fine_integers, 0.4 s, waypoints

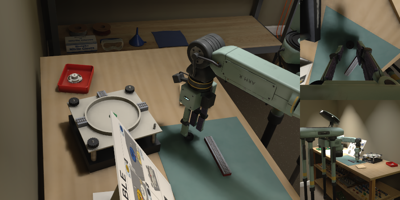R 545 30 53, 0 0 -100, -89 -45 0, 38. Base. Camera 880 662 703, -24 -74 -63, -96 25 7
54499,2997,5327,-26785,16406,27,3794,0,0,0

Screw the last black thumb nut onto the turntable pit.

54499,2997,5027,-26785,16406,27,3795,-2,-15,0
